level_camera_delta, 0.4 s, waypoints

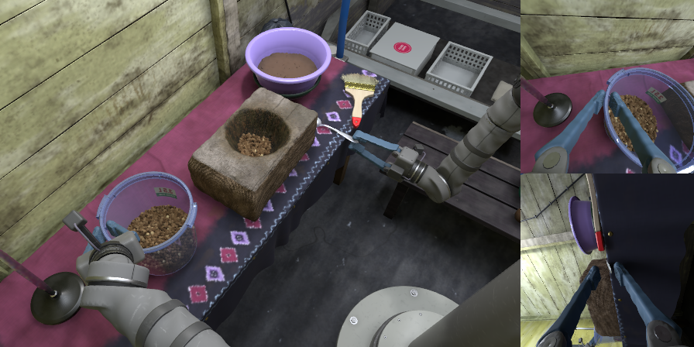R 258 850 714, -83 -8 56, -6 100 5, 29. L -320 691 353, -42 62 67, 84 0 54, 9. Camera 850, -2 81 58, 100 2 0

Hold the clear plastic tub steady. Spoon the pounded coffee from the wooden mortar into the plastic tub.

R500500500500500500515 L500500500500501500543
